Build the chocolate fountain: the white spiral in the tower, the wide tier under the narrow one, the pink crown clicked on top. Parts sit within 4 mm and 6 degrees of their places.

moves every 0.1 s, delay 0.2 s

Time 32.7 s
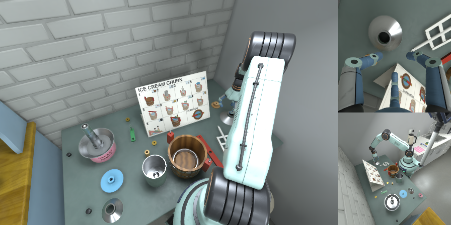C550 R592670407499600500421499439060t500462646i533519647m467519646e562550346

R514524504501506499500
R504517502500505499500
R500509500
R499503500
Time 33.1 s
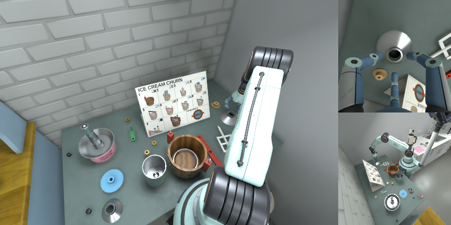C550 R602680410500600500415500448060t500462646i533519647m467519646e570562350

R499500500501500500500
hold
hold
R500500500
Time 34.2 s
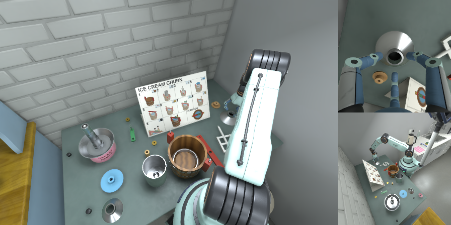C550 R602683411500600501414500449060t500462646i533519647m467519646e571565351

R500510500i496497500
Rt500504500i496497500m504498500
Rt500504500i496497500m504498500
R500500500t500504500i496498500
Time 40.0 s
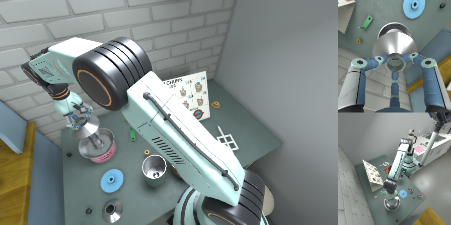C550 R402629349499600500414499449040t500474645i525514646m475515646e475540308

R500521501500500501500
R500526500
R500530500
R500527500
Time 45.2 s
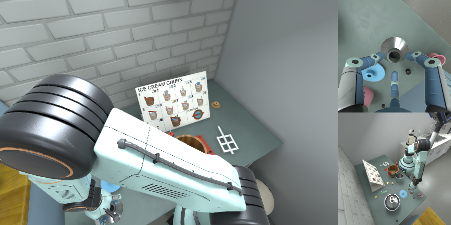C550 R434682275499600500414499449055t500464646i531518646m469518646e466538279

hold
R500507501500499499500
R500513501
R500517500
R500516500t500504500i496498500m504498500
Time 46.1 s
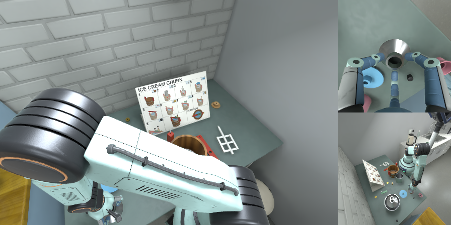C550 R434690275500600500415499448050t500467646i529517646m472517646e461545279

Ri496498500m503498500
Rt500504500i496498500m504498500
Rt500504500i501500500m499500500
Rt500501500i501500500m499500500
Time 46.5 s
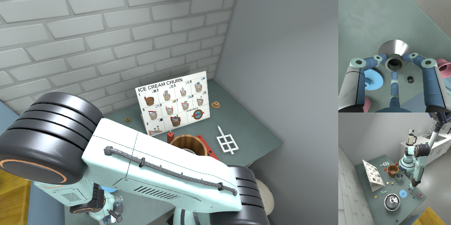C550 R434692275499600500415499448041t500471646i524514647m476514646e460546279

R500498500t500511496i484490493m516491493
R500489500t500523489i468481481m531482482
R499479502t500532481i459477469m540477470
R496467509i460479470
R493459518500500499500t500531482m538479471
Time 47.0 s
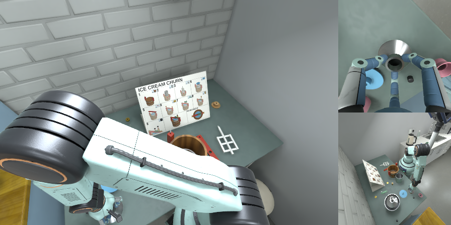C550 R434690275499600500415499448036t500474646i523512646m477513646e462544279

R489458527t500529483
R486463533i461478470
R484464536
R484464536
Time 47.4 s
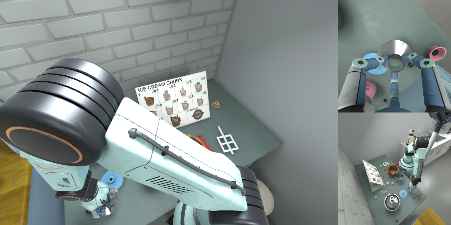C550 R431674283500600500415500448035t500476645i523513646m477513646e471534282

R484464536
R484465535
R484464536
R484463537
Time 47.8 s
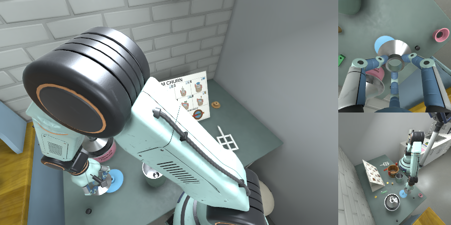C550 R424658298500600499415500448035t500476645i523513646m477513646e479528289

R485465536
R484464536
R484464536
R484465536
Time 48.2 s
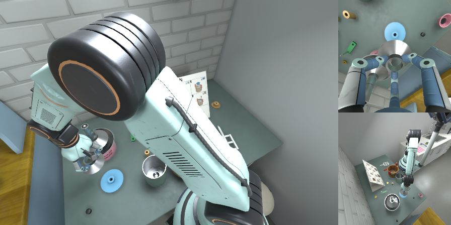C550 R417643314500600499415500448035t500476645i523513646m477513646e483526293

R483467537
R482470539
R481478543
R481490544
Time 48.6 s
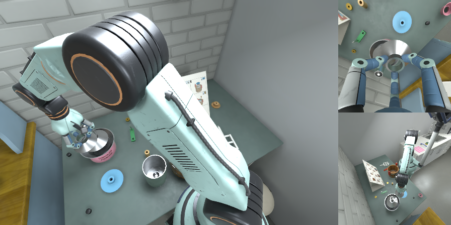C550 R410627330500600500415500448035t500476645i523513646m477513646e483528298

R485509533
R491523521
R496523509
R499516502
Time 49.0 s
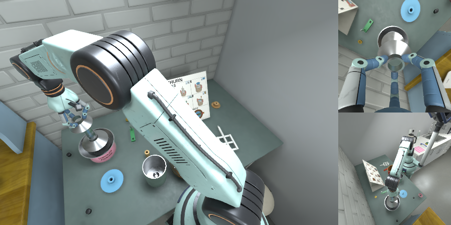C550 R403623347500600499415500448035t500476645i523513646m477513646e476538306

R500509499
hold
hold
hold
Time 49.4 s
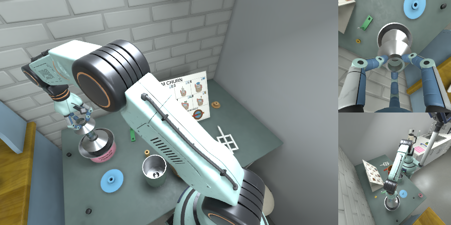C550 R402631349500600500415500448035t500476645i523513646m477513646e474541309

hold
R501505500500500501500
R501511501499500502500
R501513501499500502500
R501513501499500502500
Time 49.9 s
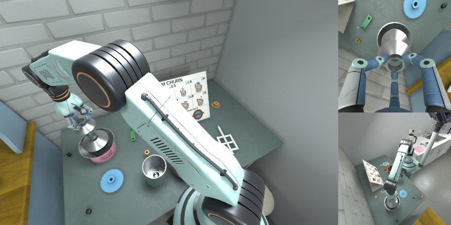C550 R402632349499600500415500448035t500476645i523513646m477513646e474541309

R500516500
R500520500t500528485i460479470m539479471
R500523500
R500523500
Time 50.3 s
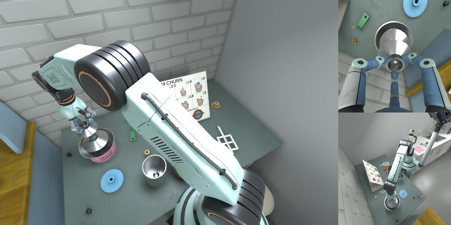C550 R402638349497600499415497448035t500476645i523513646m477513646e474542310

R500519500
R500514500
R500507500
hold
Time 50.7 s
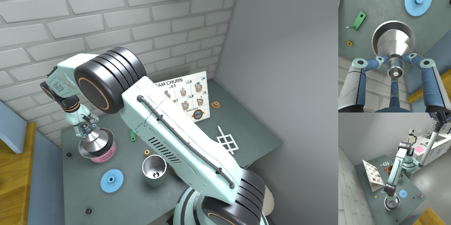C550 R402647349497600498415497448035t500476645i523513646m477513646e471546311

hold
Rt500522489i468483479m532483480
R500500500t500508497i488494495m512494495
Rt500499500i501500500m499500500
R500500500t500497500i502501500m498501500
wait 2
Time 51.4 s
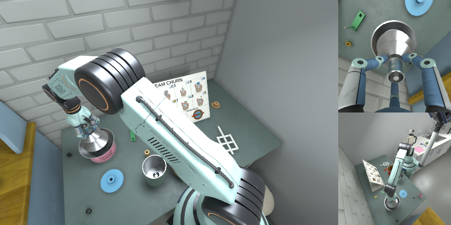C550 R402649349497600499415497448037t500475645i524514646m476514646e471547312

R500489500t500494500i506503500m495503500
R500476500t500489501i511507500m489506500
R500461500i509506500
R501456496t500493501m494504500
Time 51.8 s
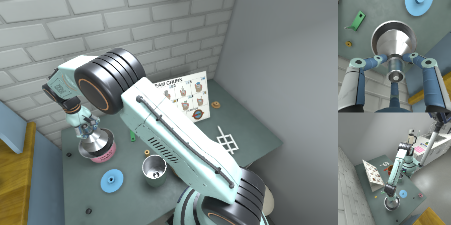C550 R402647349497600498415497448043t500471645i526515646m474515646e472546311

R502469479
R503489462t500498501
R504506451500500499500
R505516449
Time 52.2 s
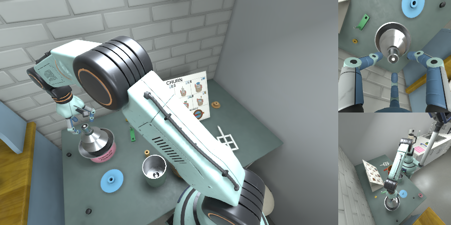C550 R402632346496600499415496448064t500461646i535520646m465520646e476538307

R505521449
R505521449
R505521449
R504520450
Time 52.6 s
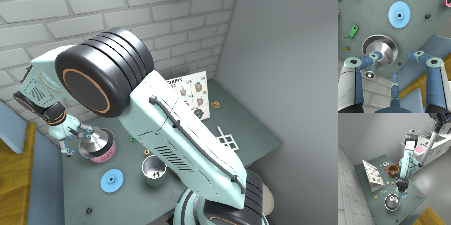C550 R404637325497600499415497448065t500460647i535520646m465520646e477532298

R504521450500500499500
R505521450
R505521449
R505521450
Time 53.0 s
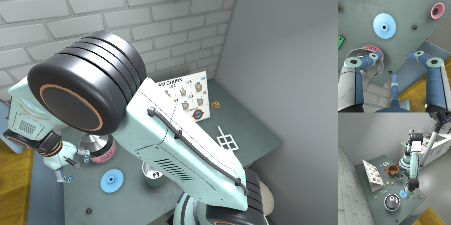C550 R406646302498600499414498448065t500460647i535520646m465520646e476531289

R505522451
R505524451
R504527453500500499500
R504531455
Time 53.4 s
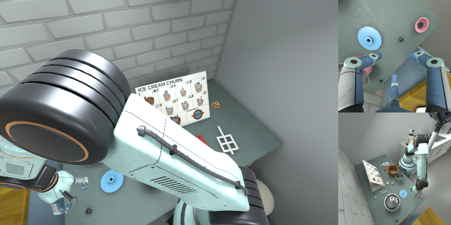C550 R409656280498600499414498448065t500460647i535521646m465520646e472532280

R503535459
R503537461
R503536467
R503532474
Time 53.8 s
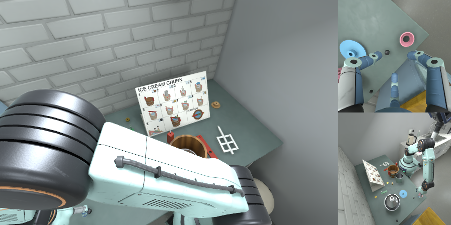C550 R411669261499600500414499448065t500460647i535521646m465520646e465539269

R502525485500499500500
R501516495
R500509499
hold
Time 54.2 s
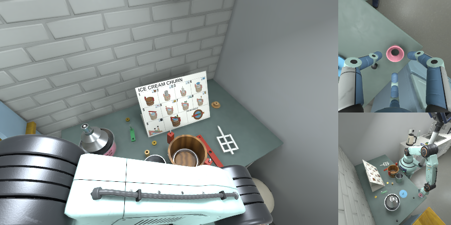C550 R412683250500600500415500448065t500460647i535521646m465520646e459548262

hold
hold
hold
R500508501
R501516501
